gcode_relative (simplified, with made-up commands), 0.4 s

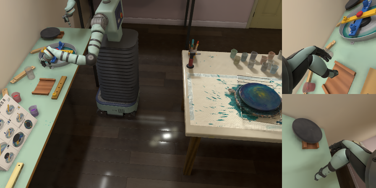R 474 -139 165, 0 1 -100, 71 -70 0, 81, tips 13 -10 103, 18 89 104, 3 90 105. L 404 511 158, 1 -1 -100, -94 34 -1, 39, tips 13 -13 105, 18 -65 105, 4 -66 105. Base. Camera -535 1916 1376, 10 -70 -71, -99 -14 0

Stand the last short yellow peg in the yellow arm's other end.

T2 G91 G1 X-46.1 Y83.9 Z0.8 A0.0 B0.0 C0.0 S38.9
